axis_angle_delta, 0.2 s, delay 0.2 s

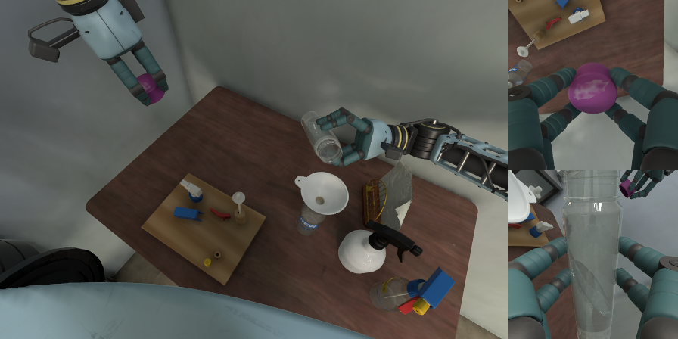R 474 -44 226, -24 97 1, 49 11 86, 41, tips 19 -29 130, 19 28 131, -19 28 130, -19 -29 131. L 404 272 355, 13 -11 -98, 64 77 0, 29, tips 19 22 130, 19 -23 130, -19 -17 130, -19 17 130. Base. Head 14 58. Camera 121 17 625, 51 13 -85, 24 -97 0

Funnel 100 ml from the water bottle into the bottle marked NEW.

right position: -1.2 -0.3 -0.5; rotation: 0.22 -0.98 0.00 12.4; gripper: 2.6; thumb: 0.0 3.3 -1.2; index: 0.0 -4.8 -2.9; middle: 0.0 -4.7 -2.8; ring: 0.0 4.7 -2.7
left position: 0.0 0.0 0.0; gripper: 1.4; thumb: -0.1 -3.1 -1.6; index: 0.2 4.6 -3.2; middle: 0.2 4.0 -2.7; ring: 0.2 -4.1 -2.8
